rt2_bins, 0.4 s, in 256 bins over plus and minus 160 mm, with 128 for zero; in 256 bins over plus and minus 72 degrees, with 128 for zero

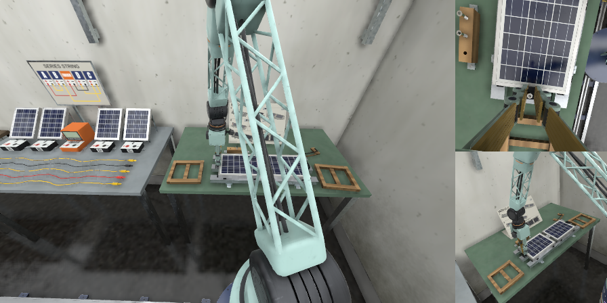R 647 -271 913, 2 0 -100, -75 66 -2, 16. Base. Camera 46 156 1605, 59 -49 -65, -64 -77 0

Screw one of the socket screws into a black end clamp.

0 144 128 128 128 128 128 234 128 128 128
